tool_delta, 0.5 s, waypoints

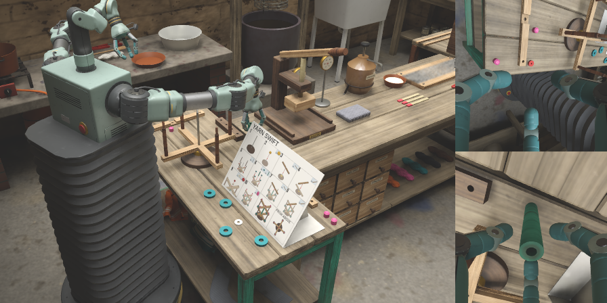R 97 1067 1780, 0 100 0, 40 0 -91, 47, tips 0 -31 146, 27 16 147, -27 15 147. L -470 864 2106, 40 83 -39, 84 -50 -21, 50, tips 0 33 147, 29 -16 146, -29 -17 146. Base. Camera 1959, 0 56 83, 100 1 0

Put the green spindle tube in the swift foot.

R500500500500500500483t500508500i491494500m507496500 L500500500500500500501t500500500i501500500m499499501 B500500500
